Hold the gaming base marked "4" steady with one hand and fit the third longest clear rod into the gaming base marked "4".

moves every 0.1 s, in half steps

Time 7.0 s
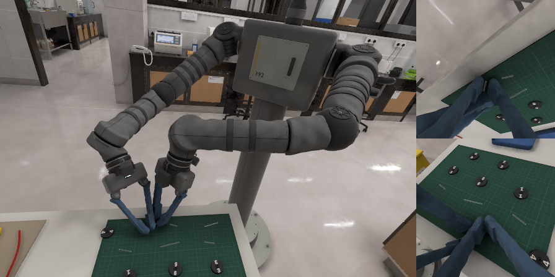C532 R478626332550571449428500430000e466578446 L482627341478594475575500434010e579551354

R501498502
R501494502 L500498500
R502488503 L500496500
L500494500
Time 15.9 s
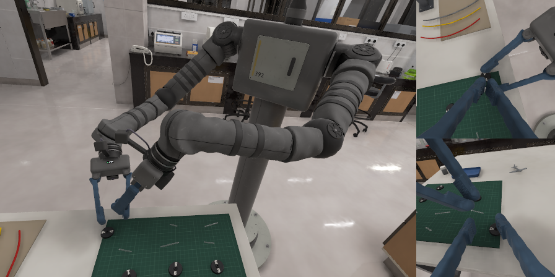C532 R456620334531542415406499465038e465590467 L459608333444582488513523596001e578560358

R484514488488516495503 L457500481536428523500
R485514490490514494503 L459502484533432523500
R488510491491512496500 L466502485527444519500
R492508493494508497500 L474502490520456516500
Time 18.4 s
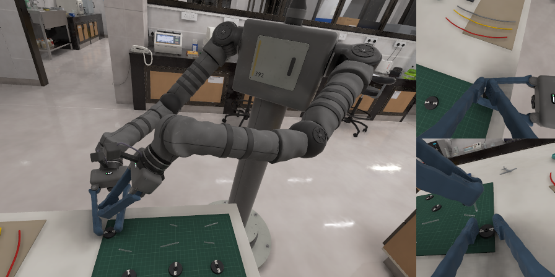C532 R454625329526534410403505475028e471594464 L453608330439576479467499594001e573565365

L504500500
R507500501497500504500
R503500501 L503500501
L503500501
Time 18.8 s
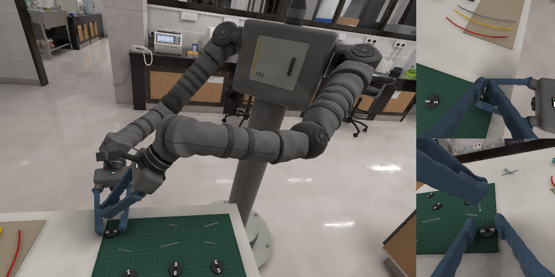C532 R455625330525534409403502475035e472595465 L453608330439576479467499594001e574566365

R500496504
R498496508502500499500 L503500501
R498496508
hold
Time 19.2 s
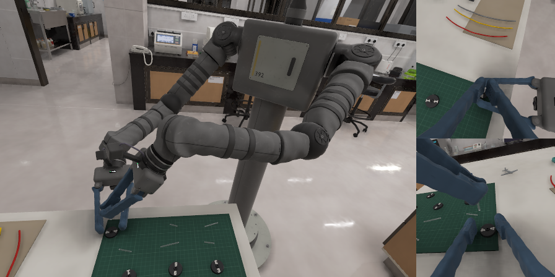C532 R455625330525534409403503475035e472595466 L454608330439576479467499594001e574566364

hold
hold
R497502499499488503500 L497504499496500505500
R497502499497478504497 L493510499492500509500
R497504499497478504500 L493518499492500509500
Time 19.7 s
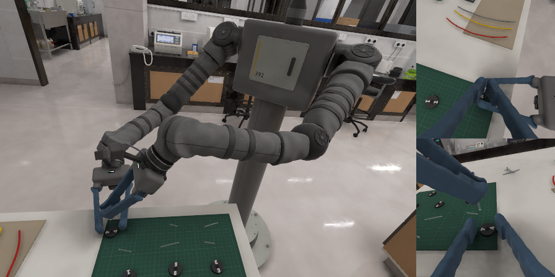C532 R455625331528534411405501470035e471594464 L453609330438575478467500595001e575567365

R500506500497484504493 L496522500
L498524501497500504500
R502504499500498500496 L500526500
L501528502
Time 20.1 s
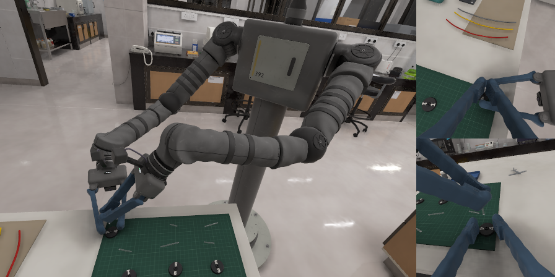C532 R455625331534533412407500464026e471592461 L453612330435573476467502594001e576570366

L500528500
L500526500
L500524500
L500520500
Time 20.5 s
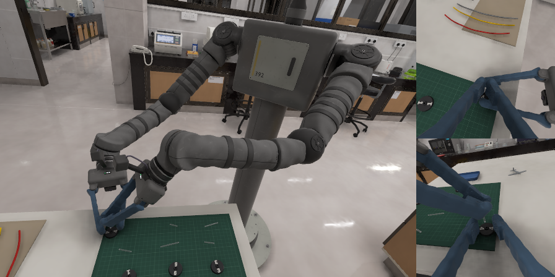C532 R455625330534534412407500464026e471592461 L453617330435573476467502595001e576572367

L500514500
L500510500
hold
hold
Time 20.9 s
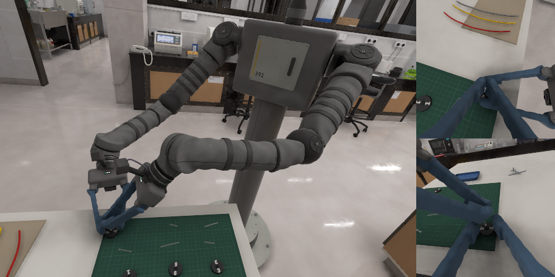C532 R455625330534534412407500464026e471592461 L453618330435572476467502595001e576573368

hold
hold
L500504500
L498508501
L498508501
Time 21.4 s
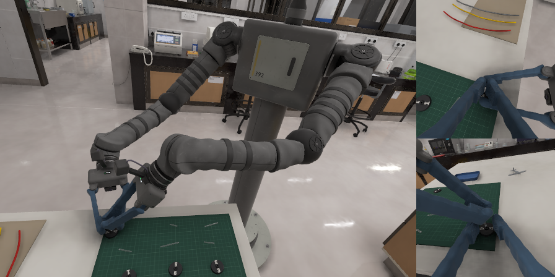C532 R455625330534534412407500464026e471592461 L453619330435573476467502595001e576573368

L498506501
hold
L500502500
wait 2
L500504500
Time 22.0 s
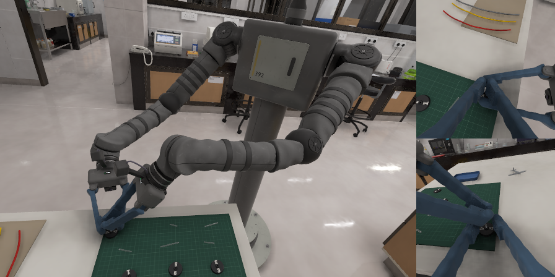C532 R455625330534534412407500464026e471592461 L453620330435572476467502594001e575573369

L499506498
L500510500
L502512499
L502516499
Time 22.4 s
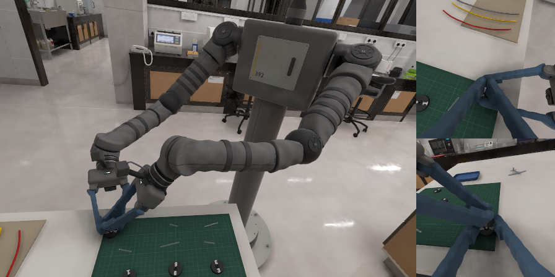C532 R455625330534534412407500464026e471592461 L453620330435572476467502595001e575573369

L502518499
L502518499
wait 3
L503516498
L503518498
L503522498
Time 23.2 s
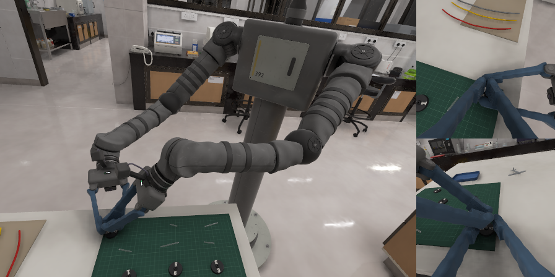C532 R455625330534534412407500464026e471592461 L453621331435572476468502595001e576574369

L505524497
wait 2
L503514496
L501504497501498497510
L501502497501498497504
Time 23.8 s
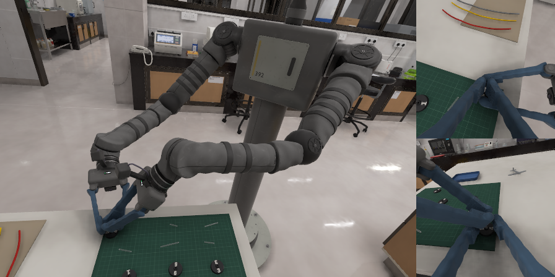C532 R455625330534533412407500464026e471592461 L453621330434572476468502595001e576574369

hold
hold
hold
hold
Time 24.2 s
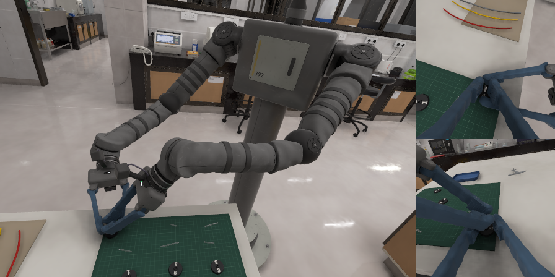C532 R455625330534533412407500464026e471592461 L453622330435572476467502594010e575574369

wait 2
L497498499504502500500
L496496500506502499500
L496494500
hold
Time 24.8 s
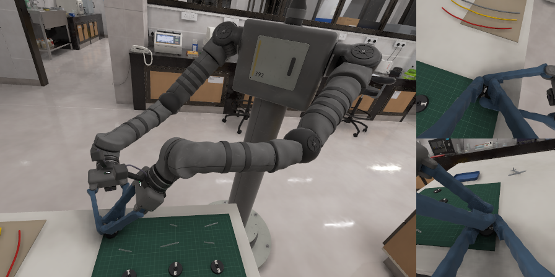C532 R455625330534534412407500464026e471592461 L452621330435573478468500595010e574573369

hold
hold
L500500500501500502490
hold
hold
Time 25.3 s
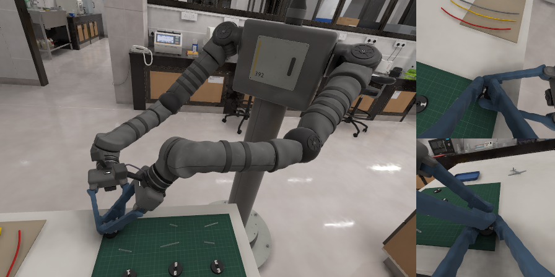C532 R455625330534534412407500464026e471592461 L452621330435573479468499595010e574573369

L500502500500500500500
hold
hold
hold
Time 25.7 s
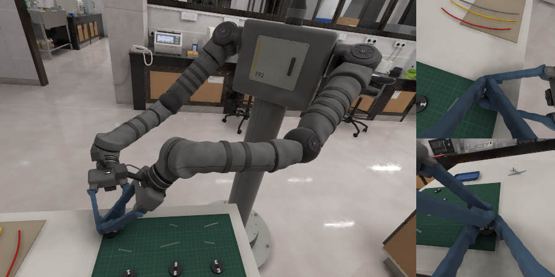C532 R455625330534534412407500464026e471592461 L452621330435573479468499595001e575573369

hold
hold
L502504499
L502508499
L503512498
L503514498
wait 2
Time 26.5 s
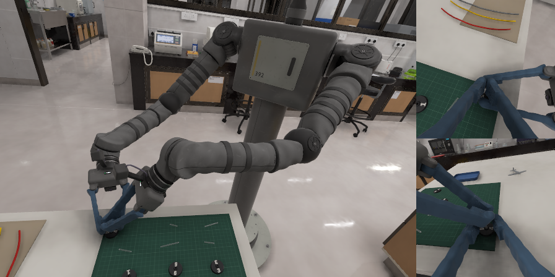C532 R455625330534534412407500464026e471592461 L452621330434572479468499595001e575573369

hold
L503518498
L506520499
L506524499
L506526499
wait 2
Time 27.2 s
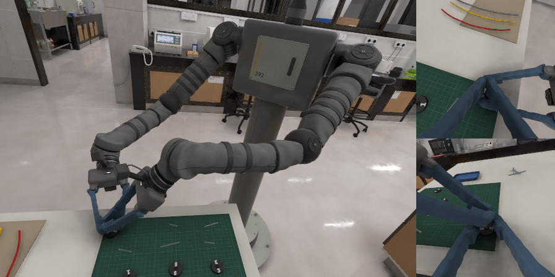C532 R455625330534534412407500464026e471592461 L453621330434572478468499595001e575574369

hold
L507528496
L507530496
hold
L508532498
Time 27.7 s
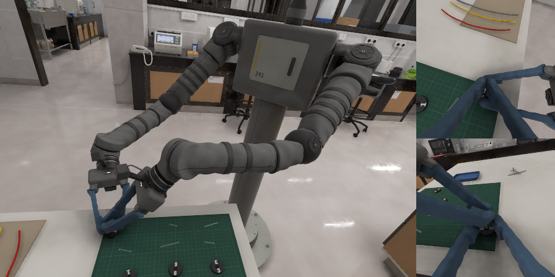C532 R455625330534534412407500464026e471592461 L453621330434572479468499595001e575574369

hold
hold
L505520497
L503510498
L502504499
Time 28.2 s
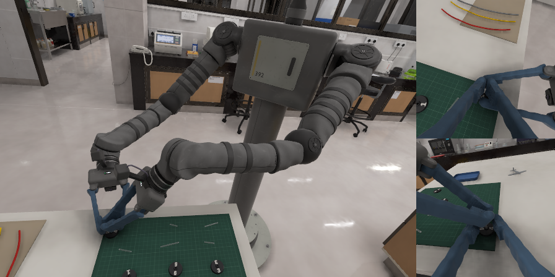C532 R455625330534533412407500464026e471592461 L453621330434572479468499595001e575574369

L501500497
L501498497
hold
hold
hold
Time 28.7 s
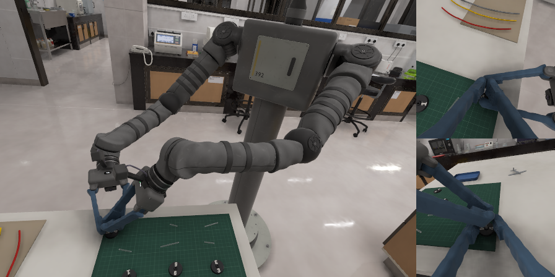C532 R455625330534533412407500464026e471592461 L453621330435573479468499595001e575573369

R498504501500500500512 L500498500500500500510
L500498500500500500507
hold
hold
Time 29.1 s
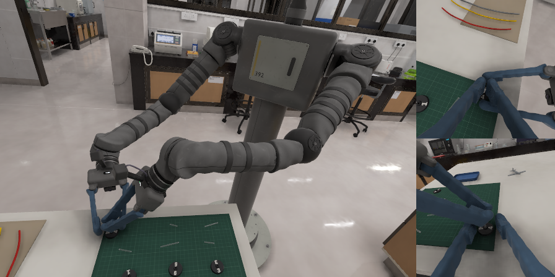C532 R455625330534533412407500464037e471592461 L453620330435573479468499595011e575573369

hold
hold
R503502501501500502503 L503494501
R503498501 L505482502
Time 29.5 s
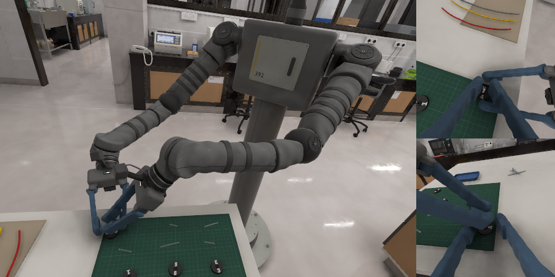C532 R455625330534533412407500464040e471592461 L453620330435573479468499595013e575573369

R500494509501500502504 L514466504500500500509
R496486521 L522448506
R487472537 L535432513500500500523
R479460553 L551420517e551506464
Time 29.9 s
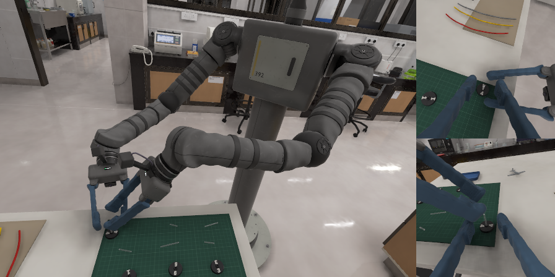C532 R454623334533534412407500464044e469593465 L457612331435573478468499595036e579573365

R476450564 L562418520502502499510e557506463
R475444565 L566424520
R481450556 L554442515502504499500
R484460541499498498500 L535466510
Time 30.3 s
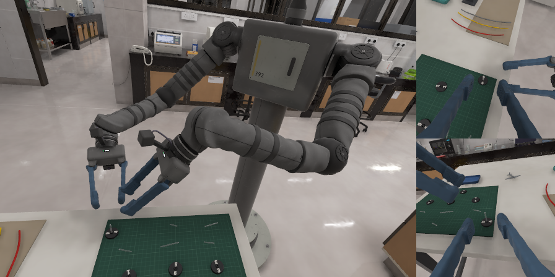C532 R450615344533534412406500465044e464592475 L466601334435573479468499595045e588574360

R491474525
hold
R498492505
hold
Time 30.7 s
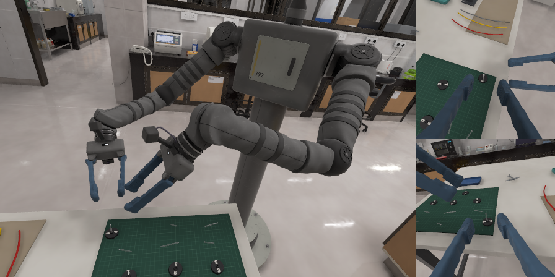C532 R449612346534534412407500464044e462591478 L467600335435573480469499595045e590573359

hold
hold
hold
hold
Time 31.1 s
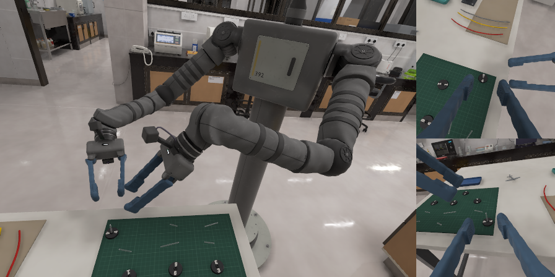C532 R449612346534534412407500464044e462591479 L467600335435573480469498595045e590573359

hold
hold
hold
hold
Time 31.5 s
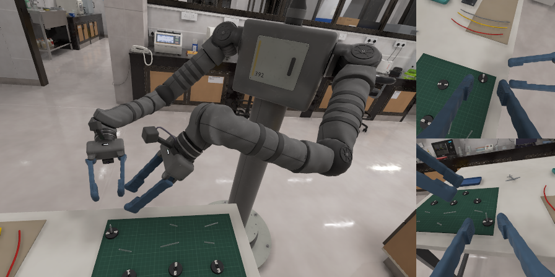C532 R449612346534534412407500464044e462591479 L467600335435573480469498595045e590573359

done
